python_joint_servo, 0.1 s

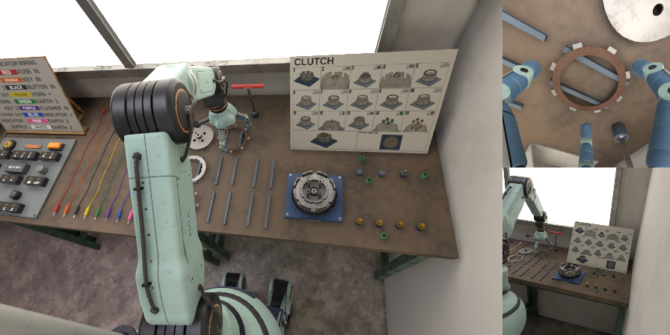R joints -8 38 85 -2 47 10, 543 82 44, 0 0 -100, 100 -1 0, 119, tips 0 -67 147, 59 33 147, -59 34 147. Torso joints 236. Base. Camera 21 -212 810, 45 23 -87, 15 -97 -18
arm.servo_j([-0.144, 0.671, 1.482, -0.030, 0.821, 0.169])
arm.gripper.move(0.119)
arm.move_thumb(0.000, -0.067, 0.147)
arm.move_index(0.059, 0.033, 0.147)
arm.move_middle(-0.059, 0.034, 0.147)
torso.move(0.236)
base.move(0.000, 0.000, 0.000)

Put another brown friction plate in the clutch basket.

arm.servo_j([-0.142, 0.693, 1.479, -0.029, 0.801, 0.167])
arm.move_thumb(0.000, -0.067, 0.146)
arm.move_index(0.059, 0.034, 0.147)
